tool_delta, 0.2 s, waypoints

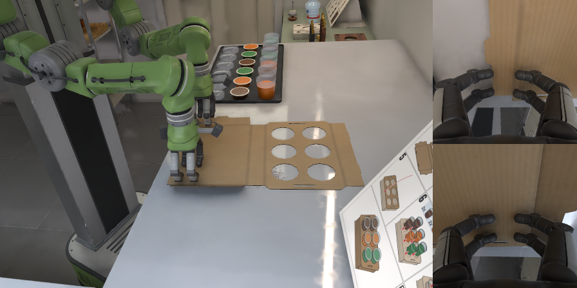R -115 546 682, 0 100 0, -12 0 -99, 28, tips 18 -21 131, 18 22 131, -18 22 131, -18 -21 131. L -86 541 910, -1 100 -8, -12 -8 -99, 31, tips 18 22 131, 18 -25 133, -18 -25 133, -18 22 131. Base. Camera 545, -5 56 82, 100 9 0

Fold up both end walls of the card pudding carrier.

R499500510501499500503t500498500i500501502m500502502r500498502 L500505494500500500485t500500500i500507497m500507498r500500500 B500500500
